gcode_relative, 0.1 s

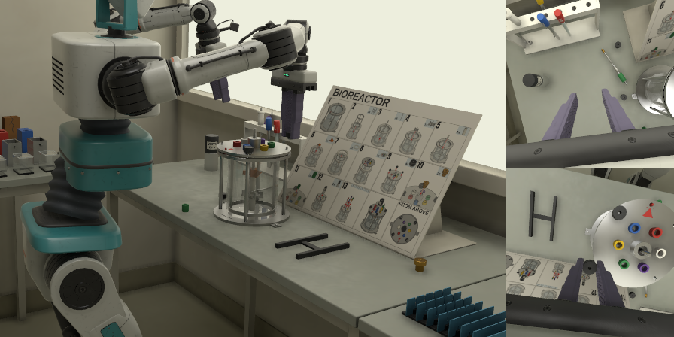R 515 -43 243, 0 0 -100, -25 97 0, 25. L 466 340 282, 26 2 -97, 9 -100 0, 47. Base. Camera -319 -1715 607, 39 89 -24, 92 -39 4

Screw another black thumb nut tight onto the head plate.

T1 G91 G1 X2.8 Y10.6 Z-3.9 A-0.1 B0.0 C4.6 S0.0
T2 G91 G1 X0.0 Y0.0 Z0.0 A0.0 B0.0 C-0.2 S46.7
